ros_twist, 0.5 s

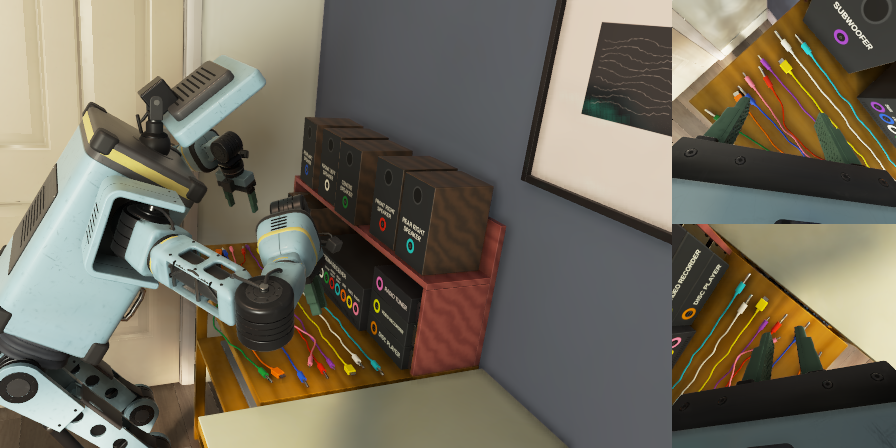R 422 -327 938, 29 -23 -93, -64 -77 -1, 27. L 440 340 945, 33 20 -92, 58 -81 3, 80. Base. Camera -69 -1401 1537, 41 85 -33, 91 -40 9

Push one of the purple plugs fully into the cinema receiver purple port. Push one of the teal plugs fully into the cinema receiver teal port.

right_twist: {linear: {x: 0.049, y: 0.030, z: -0.079}, angular: {x: 0.03, y: 0.01, z: -0.71}}
right_gripper: {position: 0.023}
left_twist: {linear: {x: 0.122, y: 0.038, z: -0.083}, angular: {x: -0.09, y: -0.06, z: 0.63}}
left_gripper: {position: 0.057}
cmd_vel: {linear: {x: 0.000, y: 0.000}, angular: {z: 0.000}}
